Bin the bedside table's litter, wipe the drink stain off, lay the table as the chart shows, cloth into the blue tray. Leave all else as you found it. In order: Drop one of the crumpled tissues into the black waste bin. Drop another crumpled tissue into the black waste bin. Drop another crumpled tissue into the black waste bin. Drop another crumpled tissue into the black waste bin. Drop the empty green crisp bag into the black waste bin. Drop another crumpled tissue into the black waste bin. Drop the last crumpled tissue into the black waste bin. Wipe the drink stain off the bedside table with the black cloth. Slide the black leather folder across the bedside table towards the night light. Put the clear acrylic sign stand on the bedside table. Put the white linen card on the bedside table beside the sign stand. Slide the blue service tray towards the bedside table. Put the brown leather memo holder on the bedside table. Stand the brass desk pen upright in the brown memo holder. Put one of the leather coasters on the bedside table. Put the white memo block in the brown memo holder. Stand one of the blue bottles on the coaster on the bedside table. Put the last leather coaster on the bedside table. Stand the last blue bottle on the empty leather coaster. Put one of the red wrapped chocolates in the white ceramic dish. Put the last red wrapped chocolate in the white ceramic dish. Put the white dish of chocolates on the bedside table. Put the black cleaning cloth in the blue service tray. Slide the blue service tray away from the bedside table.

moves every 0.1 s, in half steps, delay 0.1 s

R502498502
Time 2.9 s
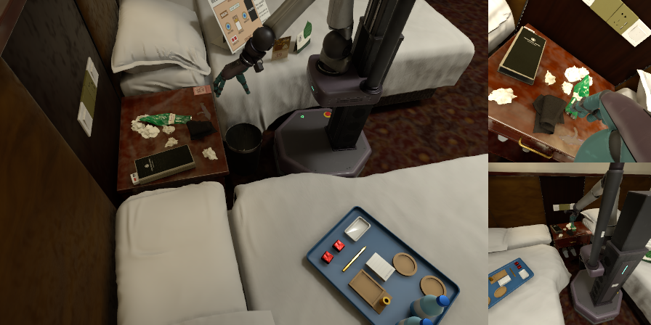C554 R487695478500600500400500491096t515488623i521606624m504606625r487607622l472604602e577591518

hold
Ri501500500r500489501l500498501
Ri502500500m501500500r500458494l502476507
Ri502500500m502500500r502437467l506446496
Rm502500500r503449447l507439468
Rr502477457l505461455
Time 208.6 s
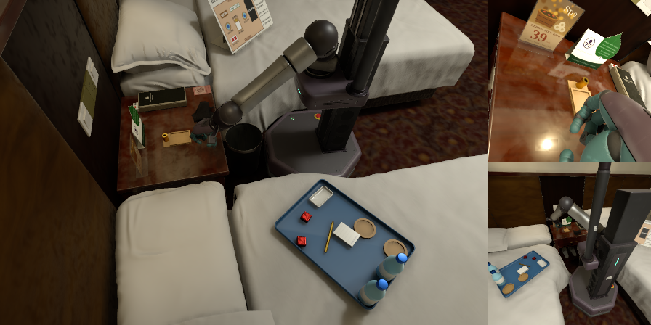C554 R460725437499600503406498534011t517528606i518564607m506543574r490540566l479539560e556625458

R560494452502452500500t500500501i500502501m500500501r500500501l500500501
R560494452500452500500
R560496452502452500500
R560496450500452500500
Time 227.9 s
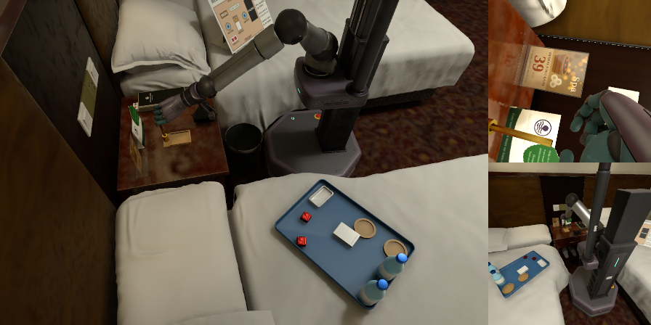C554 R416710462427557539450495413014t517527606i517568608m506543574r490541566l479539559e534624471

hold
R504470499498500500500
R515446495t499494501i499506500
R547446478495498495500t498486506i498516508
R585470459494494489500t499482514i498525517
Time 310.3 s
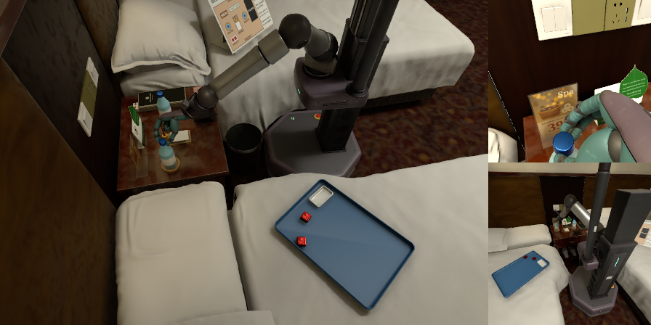C554 R423711432467576444409492542024t515526625i523566625m506565625r490543556l478542551e537626467

Ri500511500m500512500r500496504l501497503
Rt500494500i501507500m500507500r500499505l501498505
Rt500499500i500502500r500499503
R502486500i500499500r500501504l500500502
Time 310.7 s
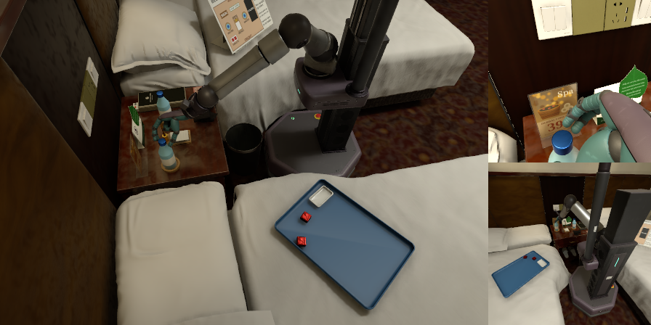C554 R423711432468576444409492542045t515517625i523577625m506576625r490541559l479539554e537626467

R502460500i500499500l500500503
R507434497500496500500t500497500i500502500m500503500r500501503
R520420490504484503500r500500502l500500503
R537430479507472503500
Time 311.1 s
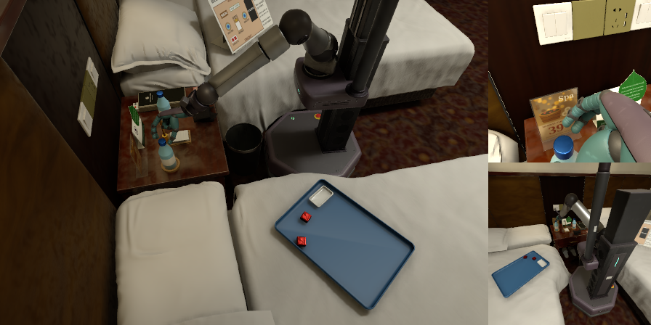C554 R424706432468576444409492541045t515517625i523577625m506577625r490542563l478539558e538622470

R551460467511462504500r500499501
R559490460511456504500r500499501
R563510457513452505500
R563516457513450505500r500499501
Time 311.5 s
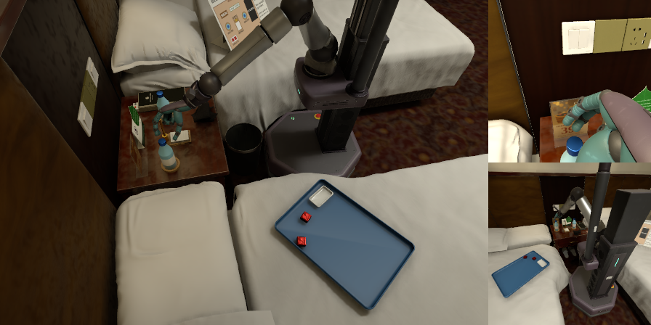C554 R431699427477579443404489524050t515514625i523579625m506579625r490541565l478539559e538614480

R565518458513450505500
R565518458513452505500
R565520458513452505500
R565518458513452505500
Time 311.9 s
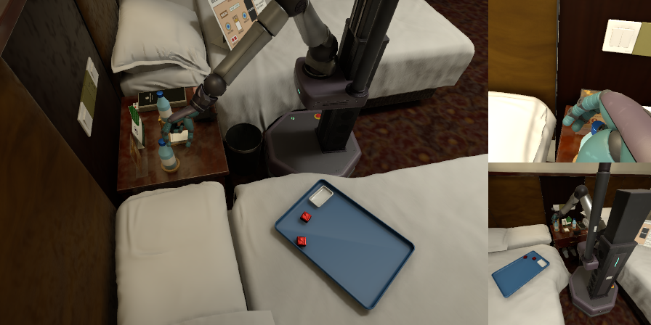C554 R442702420490583445401485495050t515514625i523579625m506579625r490540566l478539559e534611488

R563518459511452504500
R561518459512454502500
R559516460511456504500
R557512460509458504500
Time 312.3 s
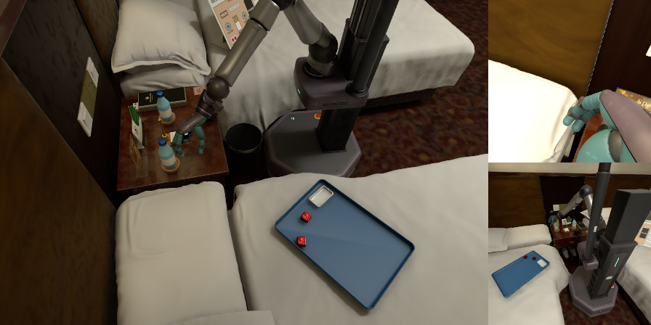C554 R453706413503587451407485467050t515514625i523579625m506579625r490540566l478539559e525613500

R559510458509456506500
R563512457509454506500
R566514456509452506500
R568514454509450506500
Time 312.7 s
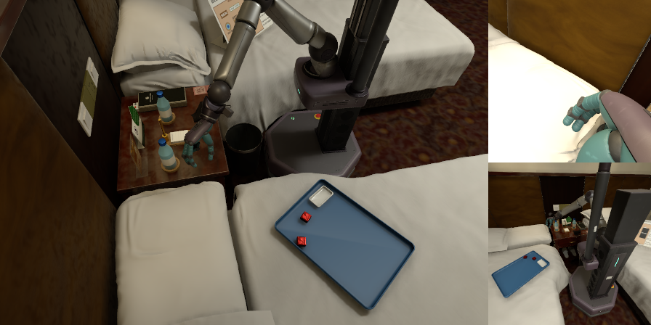C554 R462709407512590459418485445050t515514625i523579625m506579625r490540566l478539559e509624515

R568516454509450508500
R570516454509450508500
R570518454508450510500
R570520454508450510500e467586479
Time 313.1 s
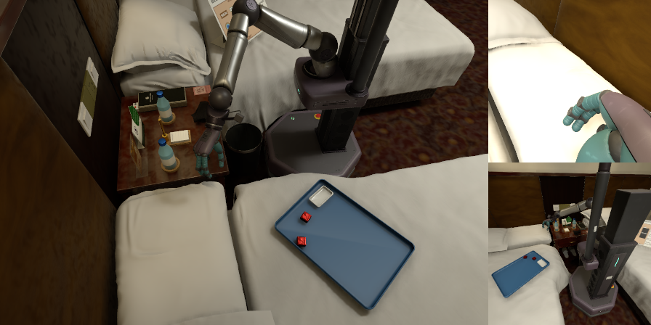C554 R473712399518593468437486423050t515514625i523579625m506579625r490540566l478539559e500639520

R570520454506450511500
R570520454504450511500
R570518454504452511500
R572520455504452511500
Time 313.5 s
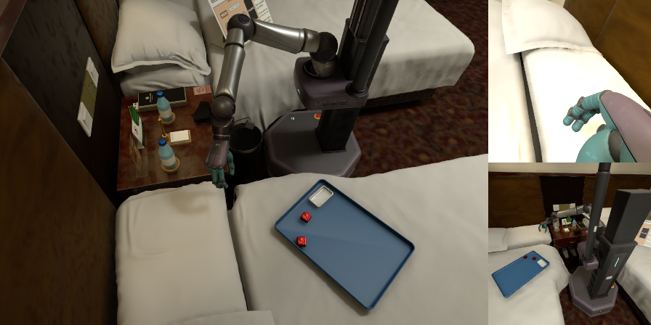C554 R485716392520595478462487408050t515514625i523579625m506579625r490540566l478539559e495652515

R570520454504452513500
R570520454502450513500
R570520454500450512500e505558444
R571518457500452512500e508556438
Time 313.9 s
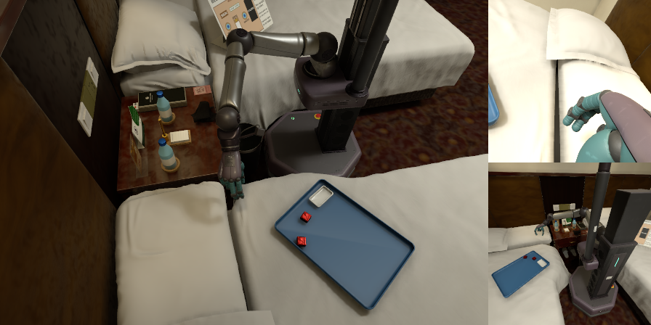C554 R496720384519597486490487401050t515514625i523579625m506579625r490540566l478539559e494661507

R571520457499452514500
R569520458497452514500
R569520458497452514500
R569520458495452513500
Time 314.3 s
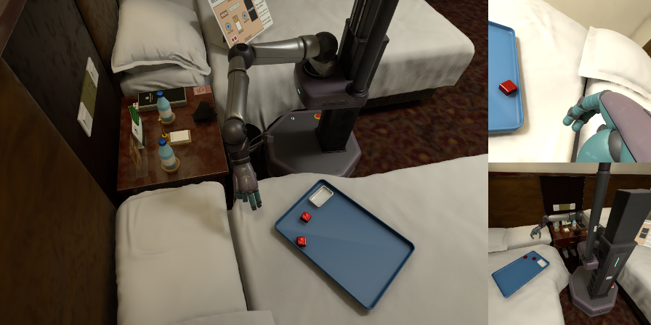C554 R508723377515598490519487403050t515514625i523579625m506579625r490540566l478539559e496669497

R571520459495452513500
R571520459495452513500
R569518458495452513500
R569518458495452515500
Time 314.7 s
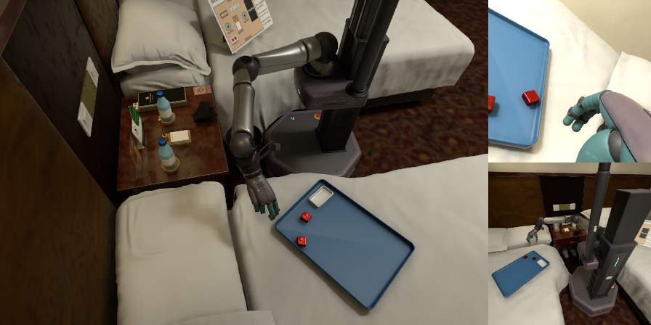C554 R519727370510599491546488412050t515514625i523579625m506579625r490540566l478539559e500675485

R569518458495452515500e549526424
R571518459495452513500
R569520458495452513500
R569518458495452513500
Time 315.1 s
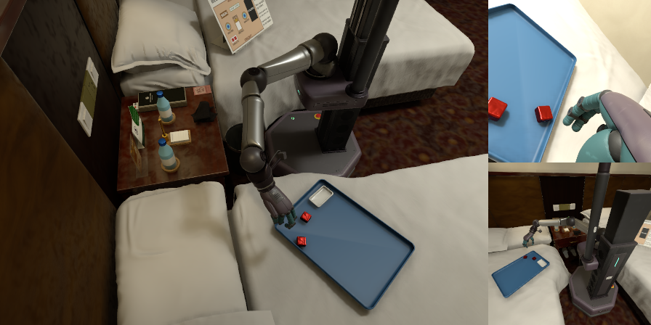C554 R530731363504600491569491428050t515514625i523579625m506579625r490540566l478539559e508679473

R569520458493452513500
R567520460495454513500
R557516466496460511500
R546512474496470509500
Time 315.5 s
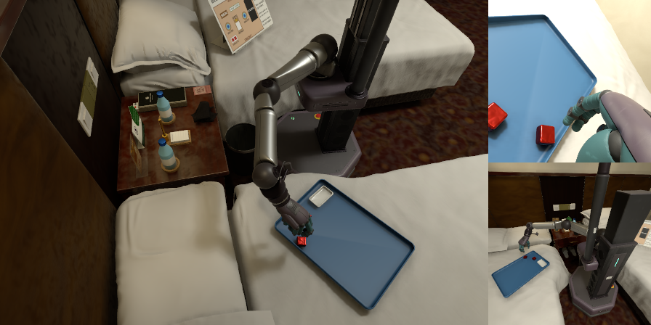C554 R541734355500599489587495450050t515514625i523579625m506579625r490540566l478539559e520681460

R529506485497480506500
hold
hold
hold
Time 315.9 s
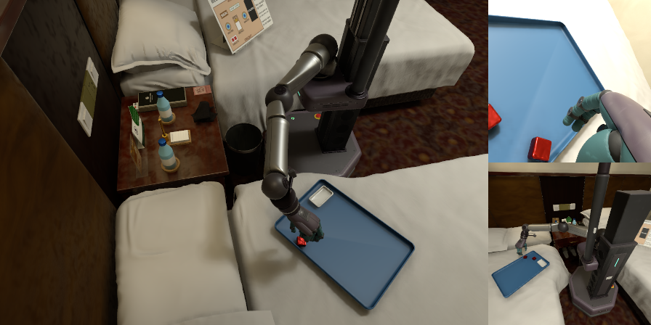C554 R546736352497599487593498463050t515514625i523579625m506579625r490540566l478539559e529682453

hold
R504518503500500502500
R504538503500498502500t500501500
R506560503499496504500t500506500i500498500m500497500r500500499l501500499
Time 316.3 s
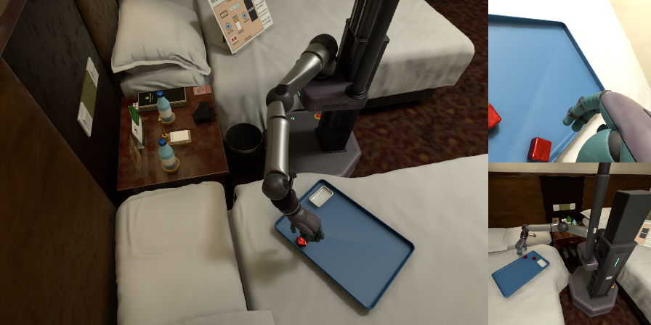C554 R547737352497599487593498464050t515514625i523579625m506579625r490540566l478539559e530682453

R504566501t500501500i501500500m500499500r500501500l501500500
R504562503498498502500t500505500i500497500m500497500r500500499
R502550502t500499500i500499500m500499500r500500501l500500501
R502532502
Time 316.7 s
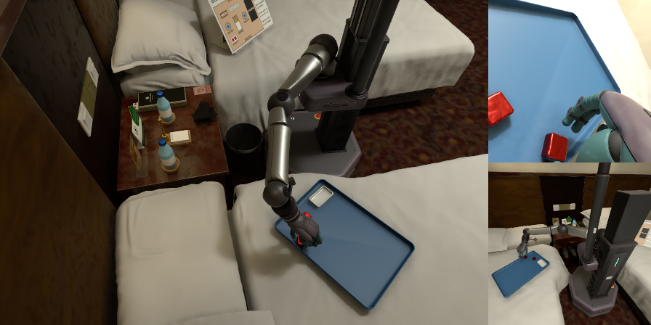C554 R547748352496599486594499465044t515518625i524577625m506577625r490540566l479539559e531686452

hold
hold
Rt500505500i500495500m500495500
hold
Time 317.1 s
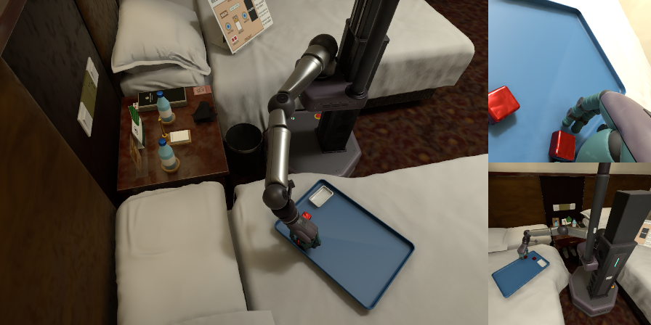C554 R547751352496599486594499465045t515517625i524577625m506576625r490540566l479539560e532689452

Rt500505500i500495500m500495500
Rt500505500i500495500m500495500
Rt500505500i500495500m500495500
Rt500500499i500495500m500499500
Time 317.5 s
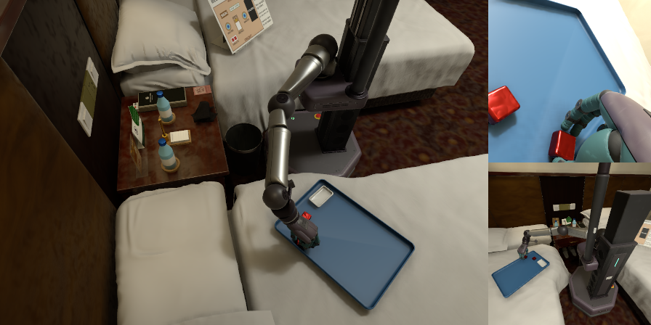C554 R547751352496599486594499465032t515522625i524569625m506570626r490540566l479539560e532689452

Ri500495500
Ri500495500
Ri500499500m500499500
Rt500506499i500499499m500497499r500500499l500500499
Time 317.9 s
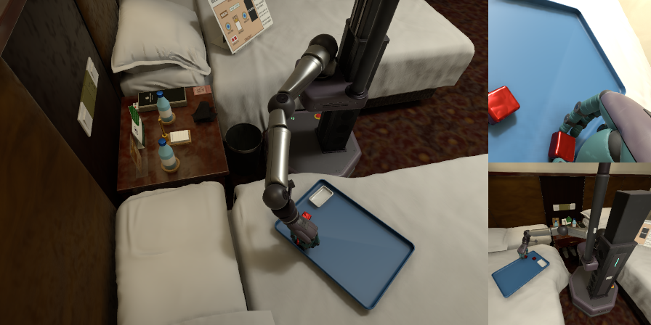C554 R547751352496599486594499465031t515521624i524565626m506570626r490540566l479539560e532689452

Rt501509499i500498499m500496499r500500497l500500497
Rl501500497
Rr500500497
Rt500506499i499496499r500500497l501501498
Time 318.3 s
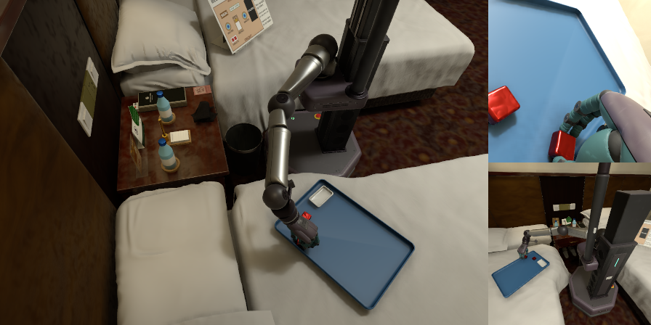C554 R547751352496599486594499465029t515523624i524565625m506569625r490540564l479539557e532689452

Rm500496499r500500497l500500498
Rr500500497l500500498
Rr500500497l500500498
R505484507e496488501
R511460514500504500500e470472519
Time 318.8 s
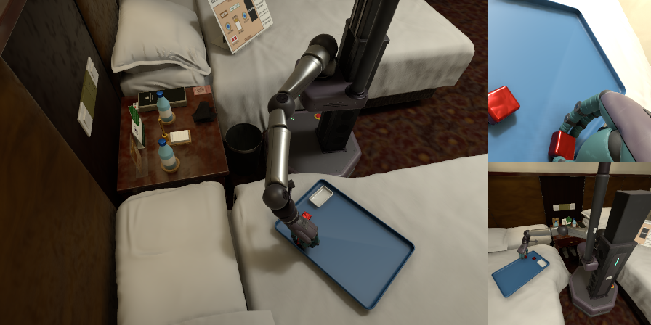C554 R547751352496599486594499465029t515523624i524565625m506568625r491540560l479540554e532689452

R521448530500510500500m500497499r499501499l500501499
R531458551500520500500
R542474569500528500500
R552486587500536500500r500502499
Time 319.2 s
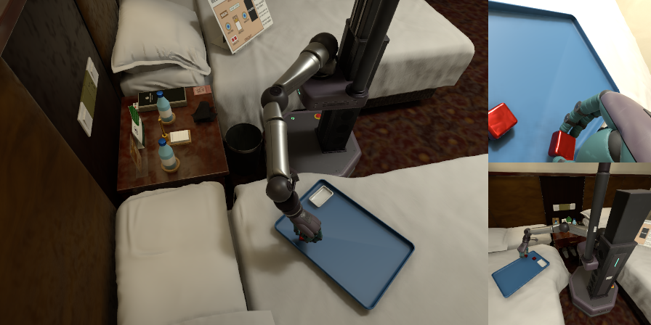C554 R550745355495599486592499461029t515523624i524565625m506568625r490540558l478541553e523683458

R562494601500542500500e420440587
R568496613500546498500e438414580
R573498620500548498500e464388562
R568500615500546498500e494362542
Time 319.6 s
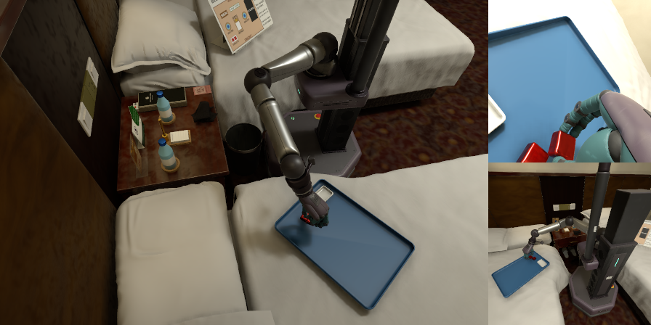C554 R558743370491599487581500441029t515523624i524565625m506568625r490542558l478541553e509673472

R562500603502540498500e525352519
R554500590503536496500e555350500
R550502581503534496500e560374493
R546508578503532496500e535430499
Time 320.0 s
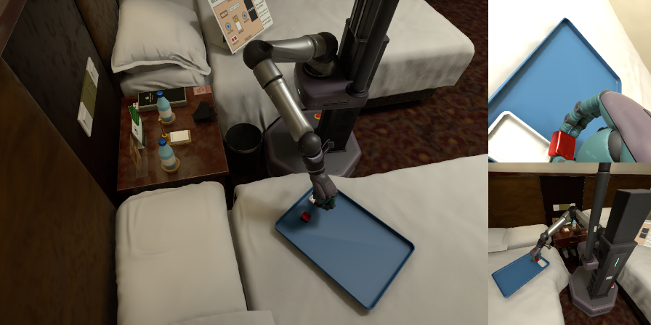C554 R567743386489599490566500425029t515523624i524565625m506568625r490542558l478541553e511649477

R540514569502528498500
R528524546500520498500
R516530521t500504499i500498499m500498499
R507524507t500501500i500499500m500499500
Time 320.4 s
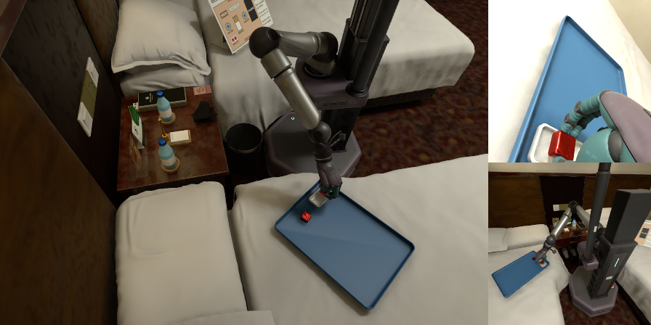C554 R575745399488599493551500414029t515523624i524565625m506568625r490542558l478541553e514642477

Rt500499500i500501500m500501500
Rt500497500i500504500m500504500
Rt500496500i500506500m500505500
hold
